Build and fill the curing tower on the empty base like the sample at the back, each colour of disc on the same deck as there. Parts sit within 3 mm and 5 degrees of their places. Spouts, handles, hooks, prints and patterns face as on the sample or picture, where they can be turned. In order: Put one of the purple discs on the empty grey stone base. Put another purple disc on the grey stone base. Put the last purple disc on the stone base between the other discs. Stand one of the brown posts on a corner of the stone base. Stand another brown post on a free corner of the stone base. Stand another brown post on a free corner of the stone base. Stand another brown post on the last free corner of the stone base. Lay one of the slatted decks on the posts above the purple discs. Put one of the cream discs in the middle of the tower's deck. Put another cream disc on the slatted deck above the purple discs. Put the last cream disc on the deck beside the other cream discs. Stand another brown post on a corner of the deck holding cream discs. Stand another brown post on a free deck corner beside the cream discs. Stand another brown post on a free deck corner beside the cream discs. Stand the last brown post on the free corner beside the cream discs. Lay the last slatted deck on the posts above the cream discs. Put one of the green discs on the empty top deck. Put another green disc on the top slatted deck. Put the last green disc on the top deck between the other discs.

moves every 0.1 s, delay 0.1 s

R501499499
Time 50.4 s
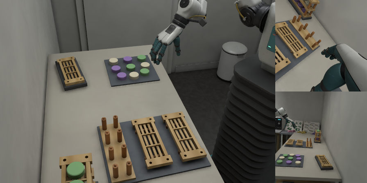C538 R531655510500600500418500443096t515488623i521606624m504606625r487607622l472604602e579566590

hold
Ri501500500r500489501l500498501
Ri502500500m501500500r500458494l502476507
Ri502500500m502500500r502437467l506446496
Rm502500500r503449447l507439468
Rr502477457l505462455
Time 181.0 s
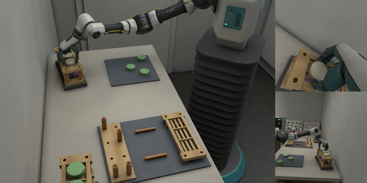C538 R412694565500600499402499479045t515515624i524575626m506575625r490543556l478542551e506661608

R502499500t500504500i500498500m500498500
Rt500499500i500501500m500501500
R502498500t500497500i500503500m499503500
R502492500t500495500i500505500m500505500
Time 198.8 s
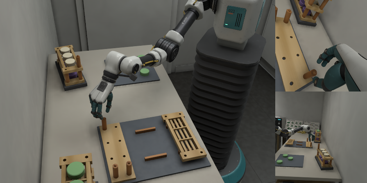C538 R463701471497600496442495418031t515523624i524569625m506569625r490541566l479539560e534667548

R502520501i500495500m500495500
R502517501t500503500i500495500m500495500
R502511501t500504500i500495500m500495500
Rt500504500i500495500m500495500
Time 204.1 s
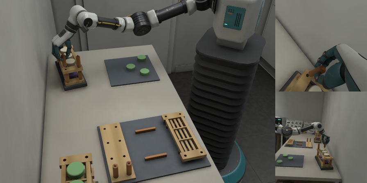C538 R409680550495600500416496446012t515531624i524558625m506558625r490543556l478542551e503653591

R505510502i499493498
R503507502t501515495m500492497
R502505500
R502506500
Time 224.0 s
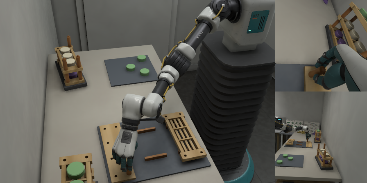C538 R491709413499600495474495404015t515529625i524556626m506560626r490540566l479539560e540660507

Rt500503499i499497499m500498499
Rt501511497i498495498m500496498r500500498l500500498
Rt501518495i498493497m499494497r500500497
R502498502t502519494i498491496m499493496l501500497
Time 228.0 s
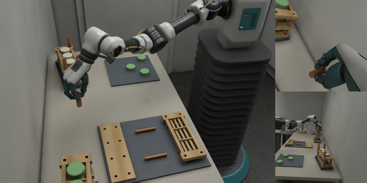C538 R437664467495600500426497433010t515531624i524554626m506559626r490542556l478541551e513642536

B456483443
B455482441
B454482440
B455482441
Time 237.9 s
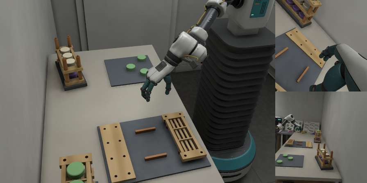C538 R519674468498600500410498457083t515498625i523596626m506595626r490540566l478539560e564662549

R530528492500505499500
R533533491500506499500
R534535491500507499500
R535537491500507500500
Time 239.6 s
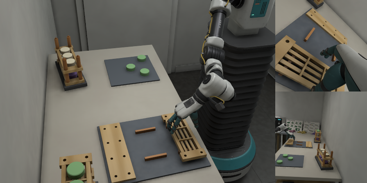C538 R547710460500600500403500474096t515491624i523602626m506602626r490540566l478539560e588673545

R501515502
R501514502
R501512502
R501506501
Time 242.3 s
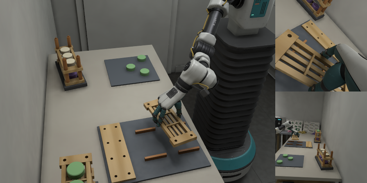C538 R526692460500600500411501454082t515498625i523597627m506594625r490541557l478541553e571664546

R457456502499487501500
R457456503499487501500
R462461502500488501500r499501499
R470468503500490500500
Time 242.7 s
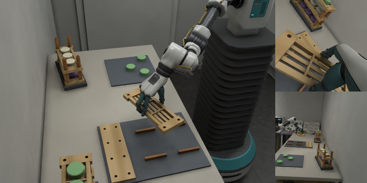C538 R508676460500600500421500438082t514498625i523597627m506594625r490542557l478542551e563651543

R484481502500494500500
R493489503
hold
hold
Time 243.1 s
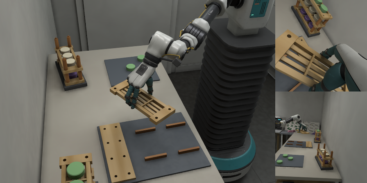C538 R502670460500600500426500433082t514498625i523596627m506594625r490543556l478542551e562645542

R502498502
Rt501527501
B498498498
B494495495
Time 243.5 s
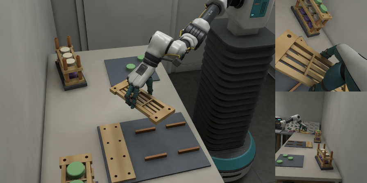C538 R502670460500600500426500433082t514498625i523596627m506594625r490543556l478542551e562645542

B489492492
B484488488
B480484485
B477482482
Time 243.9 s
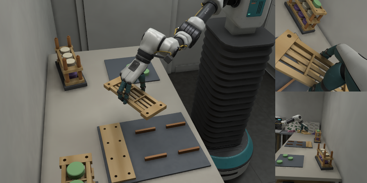C538 R491670470500600500424500436082t514498625i523596627m506594625r490543556l478542551e553645550

B473479479
B470477476
B467475474
B465474473
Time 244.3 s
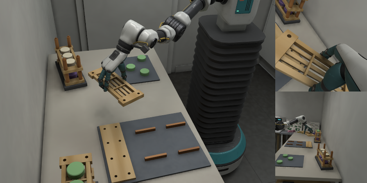C538 R469670491500600500419500441082t514498625i523596627m506594625r490543556l478542551e537645567

B463472472
Rt502527501i500491502 B463472471
B463472471
B462472471
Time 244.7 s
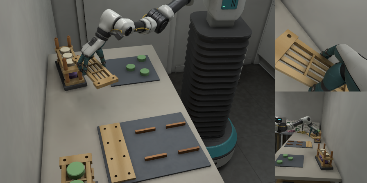C538 R444670521500600500415500448083t515498625i524597627m506594625r490543556l478542551e519645590

B464472472
B465473472
B467475474
B469477476
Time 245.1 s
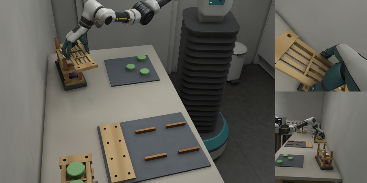C538 R423670550500600500411500455083t515498625i524597627m506594625r490543556l478542551e503645613

B473479479
B476481481
B480484484
B484488487
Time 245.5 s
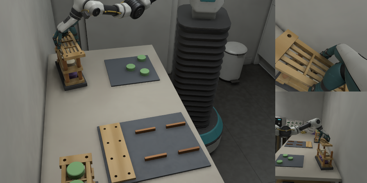C538 R410670572500600500408500460083t515498625i524597627m506594625r490543556l478542551e493645630

B488491491
B493494495
hold
hold
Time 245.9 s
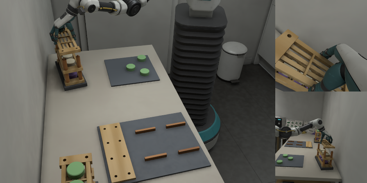C538 R405670579500600500408500462083t515498625i524597627m506594625r490543556l478542551e490645635

hold
hold
hold
hold
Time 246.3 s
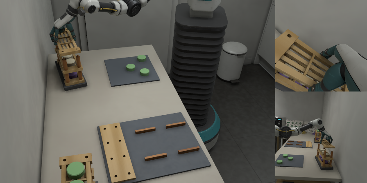C538 R406670578500600500408500462083t515498625i524597627m506594625r490543556l478542551e490645635

R501498506
R502499507
R502503506499500501500
R502506504
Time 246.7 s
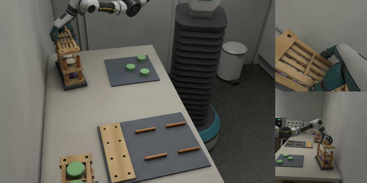C538 R405671580500600500408500462083t515498625i524597627m506594625r490543556l478542551e489647637

R502506503
R502501502t500527501
hold
hold
hold
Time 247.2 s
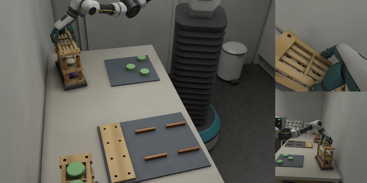C538 R406673580499600500408499462083t515498625i524597627m506594625r490543556l478542551e489649639

hold
R503497502
hold
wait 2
R502503502
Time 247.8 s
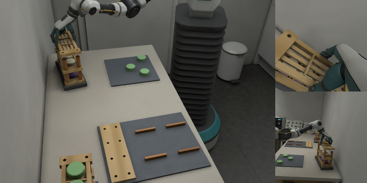C538 R406673580499600500408499462083t515498625i524597627m506594625r490543556l478542551e489649639

R502508502
R502510502
R502507502500500499500
R502505501
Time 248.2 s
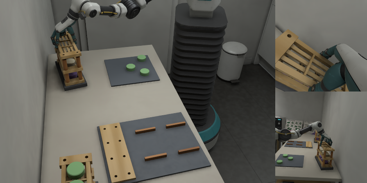C538 R406677580500600500408500462083t515498625i524597627m506594625r490543556l478542551e489651640

R502504501
hold
R502499502
hold
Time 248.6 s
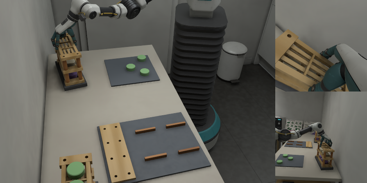C538 R406679580500600500408500461083t515498625i524597627m506594625r490543556l478542551e489651640

hold
Rt499513501i500495501m500492500
R502498502t500501500i500501500m500499500
Rt500498500i500502500m500502500
Rt500497500m500505500
Rt500495499i500503499m500512500r500499502l500499501
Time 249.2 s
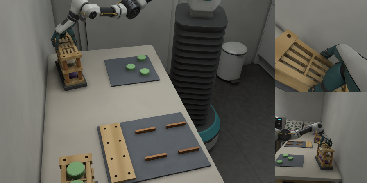C538 R406679580500600500408500462088t515495625i524598627m506596625r490543556l478542551e489651640

R502496501t500494499i500505499m500511500r501497503l501497503
R502489501i500505499m500507500r500498506l501498505
R503482501i500504499r500499504
R509474503r500500503l500500502
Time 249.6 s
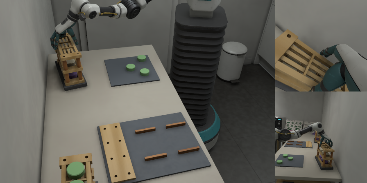C538 R406677580500600500408500462096t515489623i524603625m506607626r490540561l479539555e489650639

R517473505500498501500t500499500i500502499r500500502l500500502
R529480507500496501500r500500502
R539490508500495500500r500500502
R547499509500494499500r500500502l501500502
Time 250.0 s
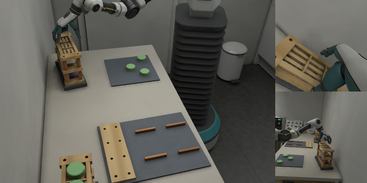C538 R413669581499600500409499459096t515488623i524602626m506607626r490540563l478539557e486655647

R554507509500493499500r500500502
R558512510500492499500r500500502
R560515510500492499500l500500501
R560515510500492499500
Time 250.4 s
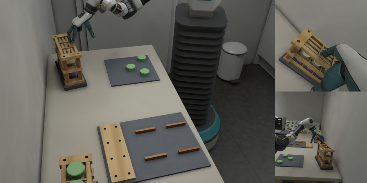C538 R433672585499600500413499450096t515488623i524602626m506607626r490540566l479539559e482660667

R559515509500492499500
R559516509500492499500
R559519509500492498500
R559522509500492498500
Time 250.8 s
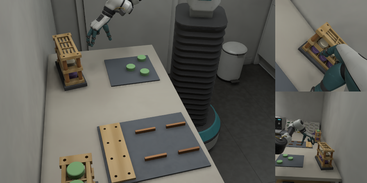C538 R455679589499600500419499442096t515488623i524602626m506607626r490540566l479539559e477653683

R556524508500492499500
R554528507500493499500
R551533505500494499500
R545539504501494499500
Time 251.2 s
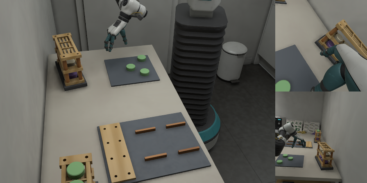C538 R476689593500600499425499434096t515488623i524602626m506607626r490540566l479539559e487671685

R537545504501495500500
R526544503
R515538502500498500500
R506524501
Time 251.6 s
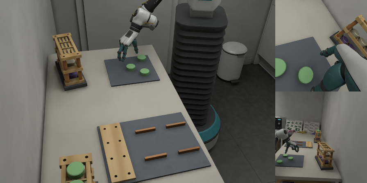C538 R489706594500600500429500430096t515488623i524602626m506607626r490540566l479539559e508692685

R501511501
hold
R501499499
hold
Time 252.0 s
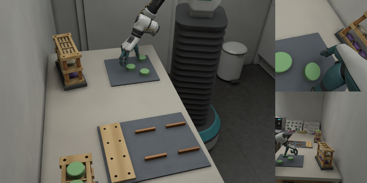C538 R489710594500600500429500429096t515488623i524602626m506607626r490540566l479539559e510693687

hold
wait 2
R501499499
R500499498
hold
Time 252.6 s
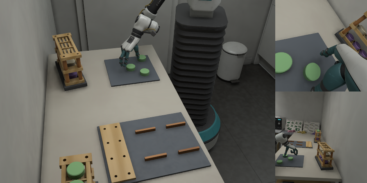C538 R489710594500600500429500429096t515488623i524602626m506607626r490540566l479539559e510693686

hold
R501499499
hold
Rt500502501i500501500m500497500
R502500500t500505502i500498500m500494500
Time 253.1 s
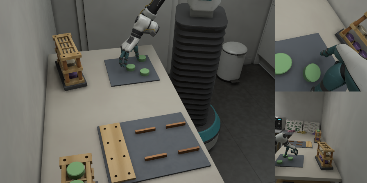C538 R489711594500600500429500429096t515488623i524602626m506606626r490540566l479539559e510693686

R502501500t500504501m500495500
R501502500t500504501i500497500m500496500
R501502499t500505501i500497500m500496500
R501503499i500496500m500496500
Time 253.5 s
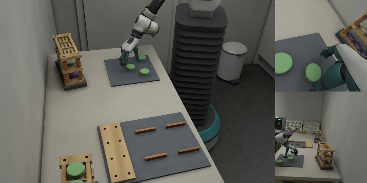C538 R489712594500600500429500429091t515493625i524598626m506600626r490540566l479539559e511693686

R501503499t500503500m500496500
R501502499i500497500m500496500
R501502500i500497500m500495500
R501502499t500500499m500495500
